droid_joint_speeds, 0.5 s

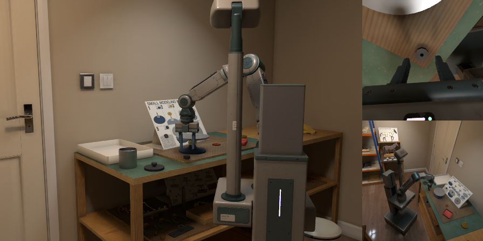R joints -17 29 49 106 -26 58 -98, 335 387 77, 0 -1 -100, -8 -100 1, 50. Torso joints 388. Base. Camera -1281 130 419, 98 17 -13, 18 -98 0

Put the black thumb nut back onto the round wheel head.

[-0.06, 0.08, -0.06, 0.05, -0.08, -0.11, 0.07, 0.55, 0.000, 0.000, 0.000, 0.000]
